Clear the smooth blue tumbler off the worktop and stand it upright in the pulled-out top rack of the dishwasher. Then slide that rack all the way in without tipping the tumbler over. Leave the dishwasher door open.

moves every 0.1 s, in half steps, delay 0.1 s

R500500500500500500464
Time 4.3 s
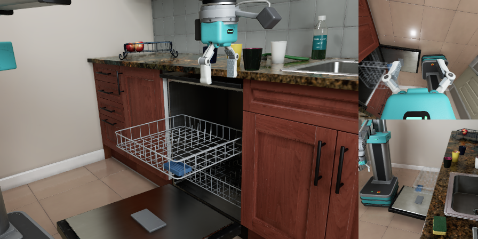C517 R515522379500600500434500425070e492473387

R501500511500498500500
R502500526498496499500
R503500552495490496500
R504498580494484494500
R505498601494482494500
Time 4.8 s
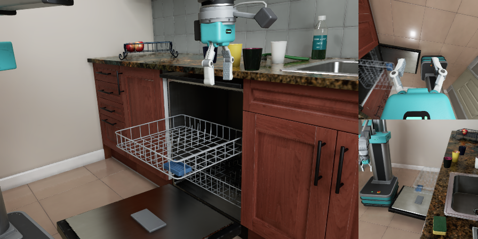C517 R516522387502600498438499422048e492473393

R507498608494480494500
R506498610494480492500
R506498610494480492500
R506498612494478492500
R507498613494478492500
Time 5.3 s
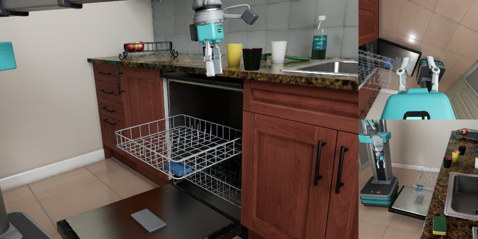C517 R517522413509599493452498412034e489473422

R508496611495480490500
R508496611495480490500
R508496611495478490500
R507496613497478490500
R506496610497480490500
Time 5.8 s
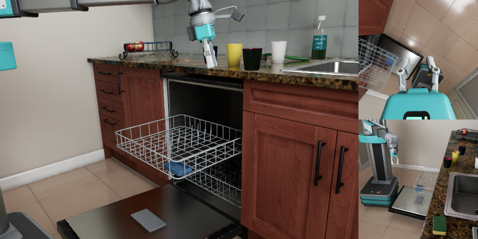C517 R519521447520597490473496404034e485473450

R506496610497480490500
R506496612497478490500
R507494613497478490500
R507494613499478489500
R508494611499480489500
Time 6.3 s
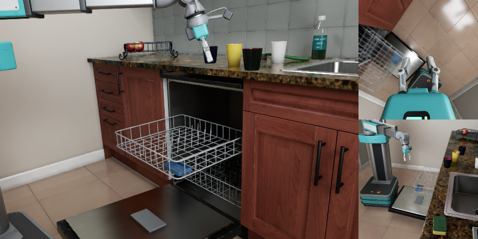C517 R521519478530595492492494401034e482473476

R506494610499480489500
R508492611499478489500
R508492611499478489500
R508492611499478489500
R506492612501478490500
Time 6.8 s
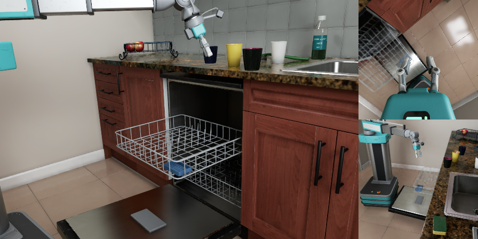C517 R523518508541591498511493401034e479473500

R506492612501478490500
R508492611501478490500
R508492611501480490500
R506490612501480490500
R506490612503478491500
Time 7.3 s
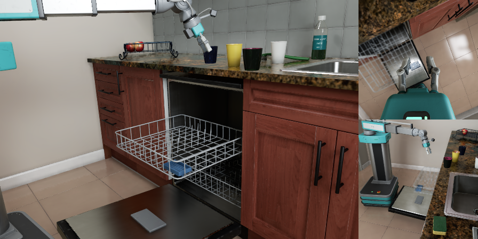C517 R525516539549587508530492405034e478473523

R506490610503478491500
R508490611503478491500
R507488613503478491500
R506488610503478491500
R506488610506478489500
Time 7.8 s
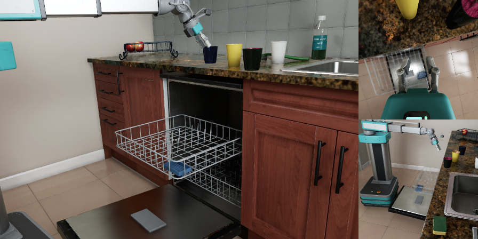C517 R526513570554582520548490413034e478473546

R506490612506478489500
R507490613505478491500
R507488613505478491500
R506486612505478491500
R504488609507478492500
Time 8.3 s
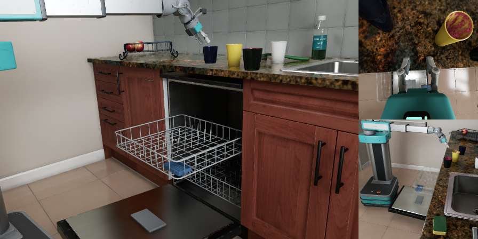C517 R528510601555576535564489424034e480473567

R506488612507478492500
R506486610507478492500
R506486604507480492500
R505488591506482494500
R504492569506486496500
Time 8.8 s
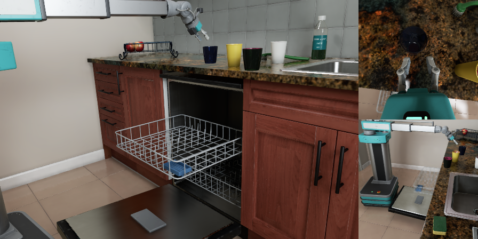C517 R529507630552569550577488437034e484473588

R501494545503490497500
R501496522
hold
hold
hold
hold
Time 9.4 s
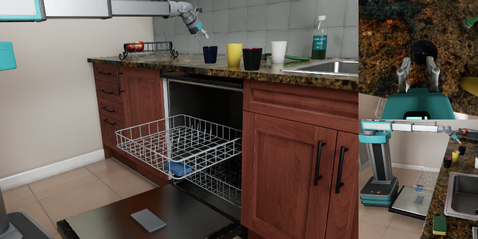C517 R529506639550567554580488442034e486473596

R500500500
R500508500e500510500
R500520500e500522500
R500526500e500526500
R500516500e500518500
R500504500e500506500
hold
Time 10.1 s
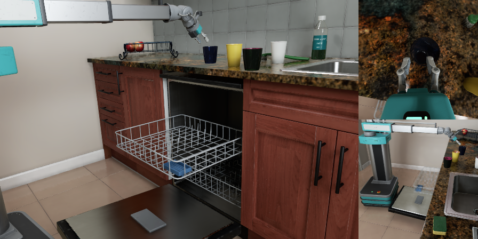C517 R529510639550568554580488442034e486477596

hold
R502506511497500503500
R502512524492500506500
R504524531484502509500
R507532530478504516500
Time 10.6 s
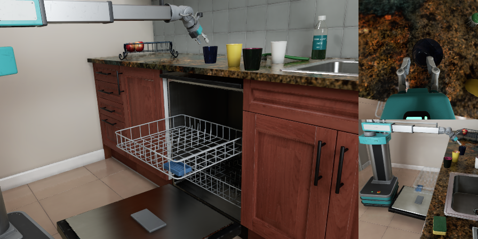C517 R530511641548570552581488442034e487477599

R511534523474504519500
R511532517474504521500
R509528511474504521500
R507526511472504520500
R504522506474504521500
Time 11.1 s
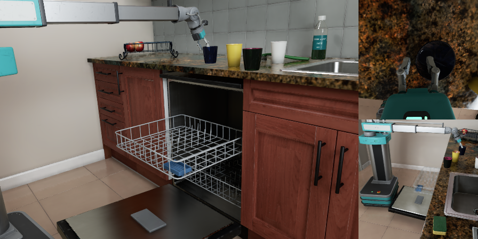C517 R532521647536588530581487442034e496477614

R501518503476504519466
R499512497481502512500
R498508499487502508500
hold
hold
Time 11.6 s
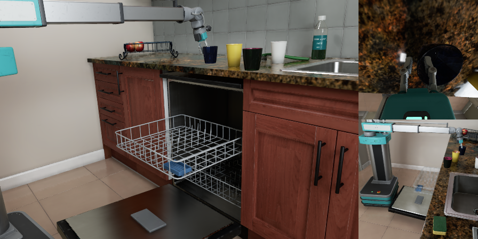C517 R532524648525596513580487442021e502477624

hold
hold
hold
R501494498
R500482500e502482501
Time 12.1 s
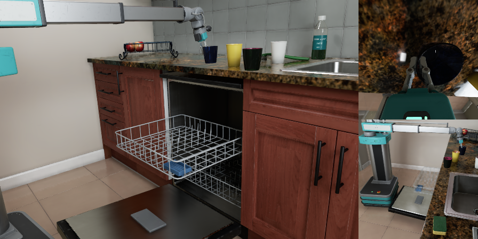C517 R532524648524596513580487442004e503477624

R500470500e502470501
R500466500e502466501
R500474500e502476501
R500490500
hold
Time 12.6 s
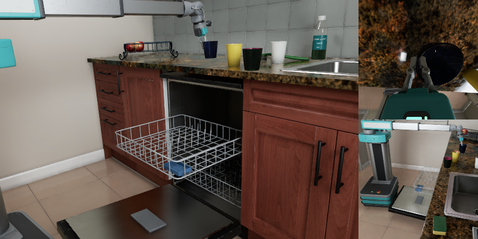C517 R533518648524596513580487442004e503471624

hold
hold
R487500494
R472500488500502500500
R448500478500506500500
R428500471500508500500
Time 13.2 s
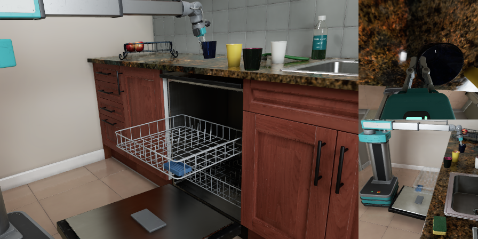C517 R530518647524596513580487441004e500471623

R411498463500508500500
R404498460499510502500
R400500459497510501500
R400500459498510499500
R400500459500510500500
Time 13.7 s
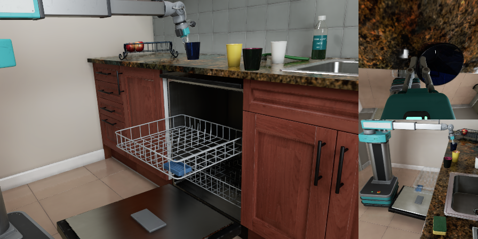C517 R506518637525596510575487435004e477471614

R402500460499508502500
R402500460499508502500
R402500458500510500500
R400500459500510500500
R402500460500510500500
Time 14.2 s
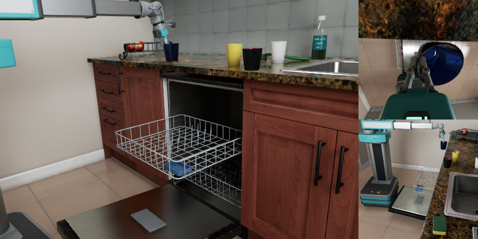C517 R479518625526596508569487429004e450471603

R409500462500510500500
R421500466499508502500
R443500476
R467500486500502500500
R485500495500502500500
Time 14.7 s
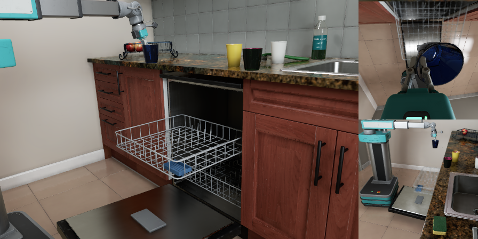C517 R457518616526596506563488424004e429471594

hold
R500500500
hold
hold
R500504500
R500510500
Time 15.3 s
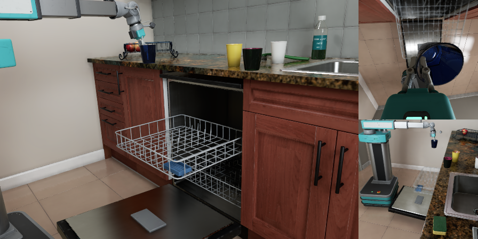C517 R455518615526596506563488423004e427471593

R500516500e500516500
R500522500e500522500
R500528500e500530500
R500534500e500536500
R500542500e502540501
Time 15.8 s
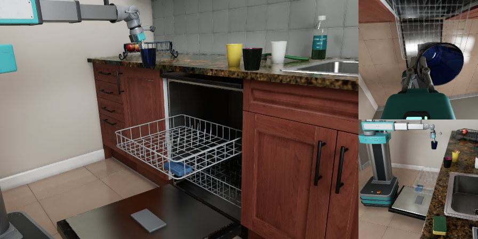C517 R455522615526596506563488423004e427476593

R500548500e502544501
R500552500e504544501
R500556500e504544501
R500554500e502544501
R500554500e500544500
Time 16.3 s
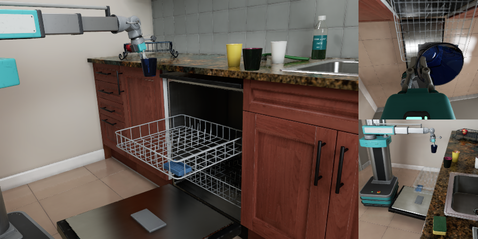C517 R455535615525597506563488423004e427488593

R500556500e500544500
R500554500e500544500
R500556500e500544500
R498556499e500544500
R500556500e500544500
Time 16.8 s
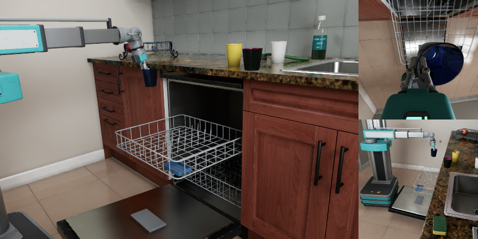C517 R455546615525597506563488423004e427500593

R500556500e500544500
R501556498e500544500
R501556498e500544500
R500556500e502544501
R500554500e499544502
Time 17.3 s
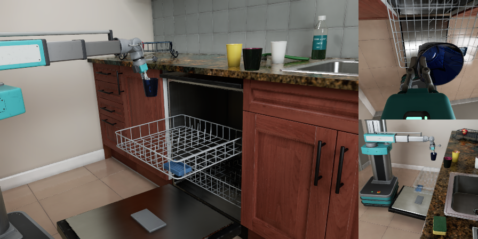C517 R455559615525597506563488423004e427513593

R500554500e500544500
R500556500e500544500
R500556500e502544501
R498558499e500544500
R500554500e500544500
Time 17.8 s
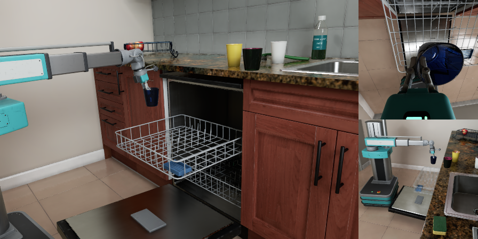C517 R455573615525597506563488423004e427525593

R500554500e500544500
R500554500e500544500
R500556500e502544501
R500556500e502544501
R500554500e500544500
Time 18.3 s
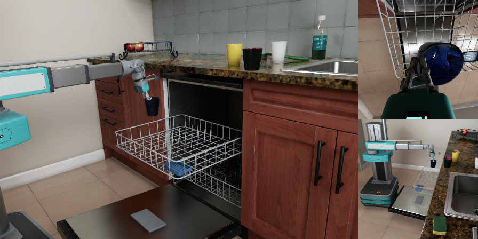C517 R455585615525597506563488423004e427538593

R500554500e500544500
R500556500e500544500
R500554500e500544500
R500556500e500544500
R500556500e500544500
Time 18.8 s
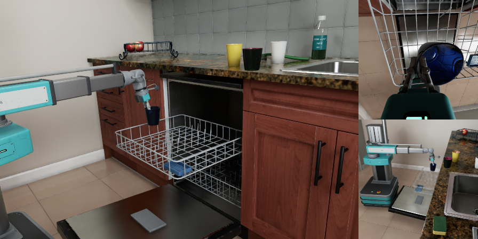C517 R455598615525597506563488423004e427550593

R500556500e500544500
R498554499e500544500
R498552499e498544499
R500548500e498544499
R500540500e498542499
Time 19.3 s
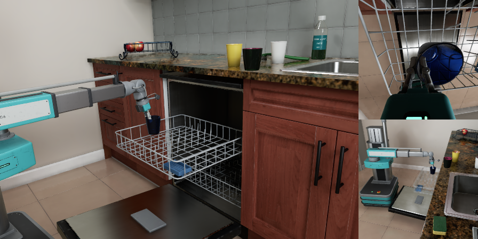C517 R455610615525597506563488423004e427563593

R500530500e498532499
R500520500e500522500
R500512500e502514501
R500506500e500508500
hold
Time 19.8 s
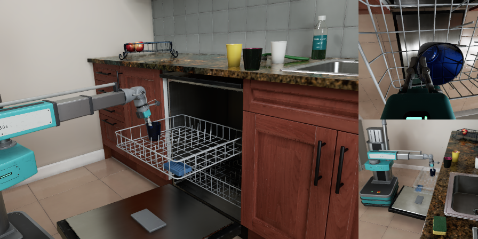C517 R455618615526596506563488423004e427571593

hold
hold
R500506500e500506500
R500518500e500518500
R500530500e500530500
R500530500e500532500
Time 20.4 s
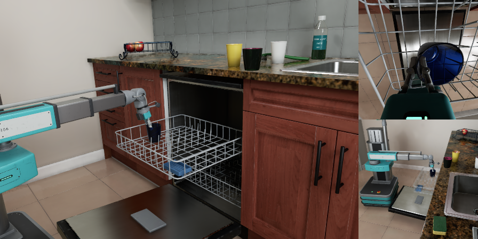C517 R455621615526596506563488423004e427573593

R500520500e500520500
hold
hold
R501500498499500502520
hold
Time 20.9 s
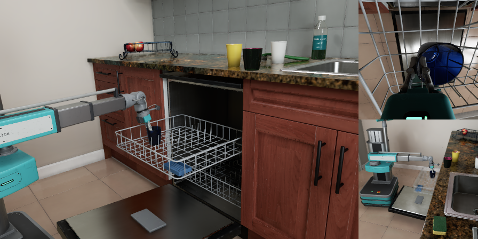C517 R455624615527596506563487423004e426577593

hold
hold
hold
hold
hold
R500498500503500499500
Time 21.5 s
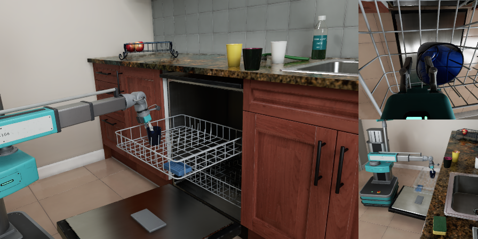C517 R455624615526596506563488423026e427577593

R500496500506500494500
R500490500512498485500
R501484503517496476500
R501478503520496473500
R502472501522496472500
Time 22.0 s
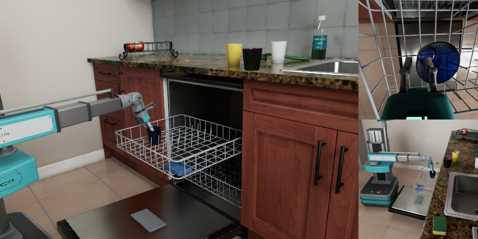C517 R455622615538591516563487423026e422577589

R502468501524496472500
R502464501522496472500
R497464490522496474500
R490462473523496476500
R481472445519496483500
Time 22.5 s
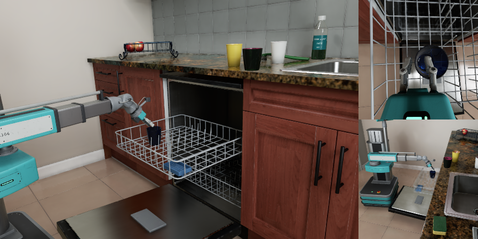C517 R455614615556575534562488423026e412577579

R469486419510498495500
R461496406506500502500
R460500401505500504500
R462502402504500506500
R461504404504500508500
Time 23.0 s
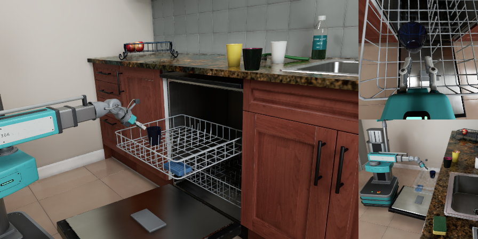C517 R447610594560568543563493423026e401577555

R461506406503500510500
R463508405501500509500
R470506422500500506500
R479504446501500504500
R487502470
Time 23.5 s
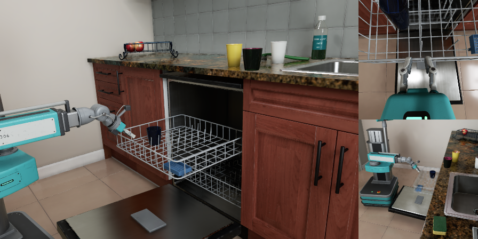C517 R437612569555571545564499423026e392577531

R496500488
R501500498
hold
hold
hold
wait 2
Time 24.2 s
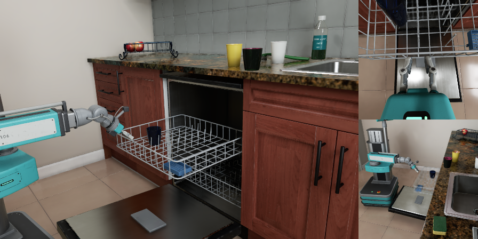C517 R436612565554571545564500423026e390577527

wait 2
R500512500e501512498
R500528500e501528498
R500542500e502540501
R500548500e502544501
R500544500e501544498
R500530500e501532498
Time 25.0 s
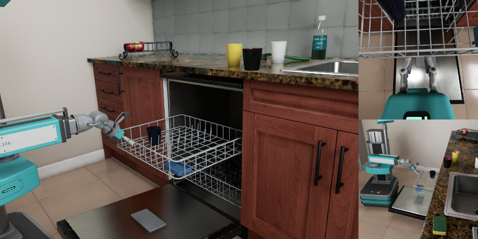C517 R436618565554571545564500423026e390585527

R500514500e501514498
hold
R500498500
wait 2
R507500505
R513500511
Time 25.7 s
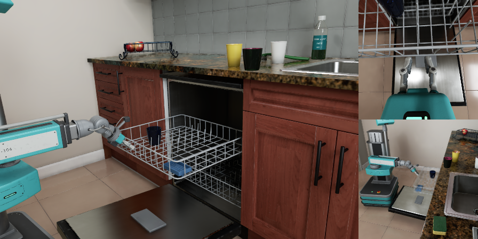C517 R436624565554571545564500423026e390589527

R518500515
R520498515
R521500518
R523500519
R530498523
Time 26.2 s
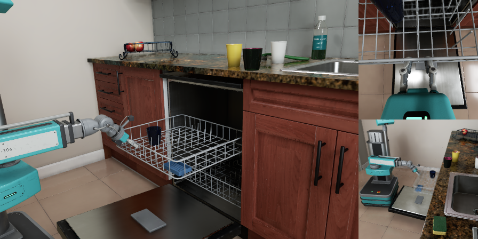C517 R440624569554571545563500423026e395589531

R536498530
R549498540
R563498551
R575498560
R579498565
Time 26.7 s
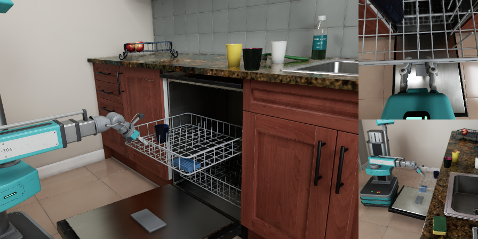C517 R452624578554571545563500423026e407589540

R581498566
R581498566
R581498566
R581498566
R579498565
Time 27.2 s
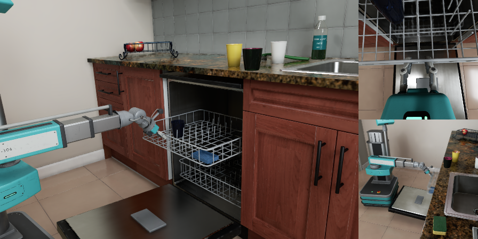C517 R474624596554571545563500423026e429589558

R581498566
R581498566
R581498566
R581498566
R579498565
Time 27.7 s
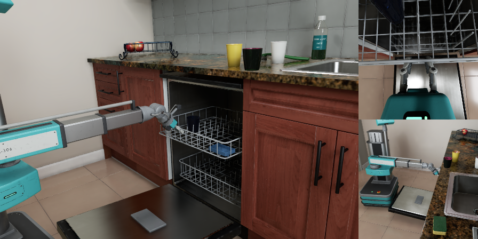C517 R496624615554571545563500423026e451589576

R574498562
R566498555
R556498547
R546498537
R535498527
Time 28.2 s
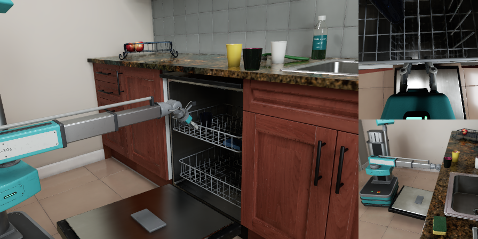C517 R515624631554571545564500423026e471589592

R525498519
R516498514
R511498510
R508498507
hold
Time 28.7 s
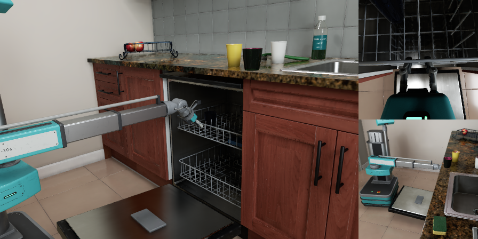C517 R521624635554571544563500423026e476589597

hold
R493498495
R477498481500498500540
R447498456500500500540
R426500438500500500540
R415498433500500500537
R420500436
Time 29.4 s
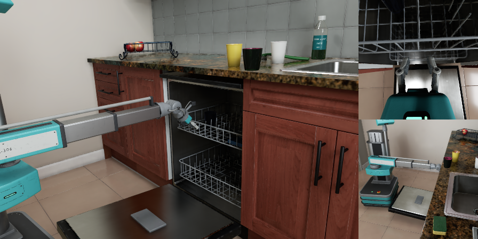C517 R511624627554571545564500423041e466589589

R439500451
R461500467
R482500483
R496500494
hold
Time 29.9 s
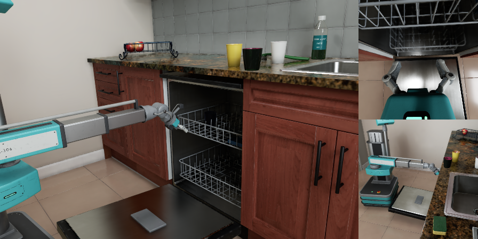C517 R497624616554571545564500423070e452589577

hold
hold
hold
hold
hold
